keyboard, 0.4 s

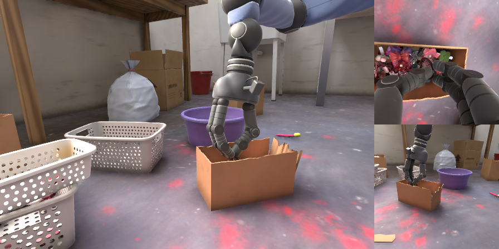R 92 189 476, -16 97 -20, -95 -21 -23, 0, tips 0 -19 176, 15 2 177, -15 2 178. Camera 309, -1 26 97, 100 3 0

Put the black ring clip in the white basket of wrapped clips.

> a5 r36 s2
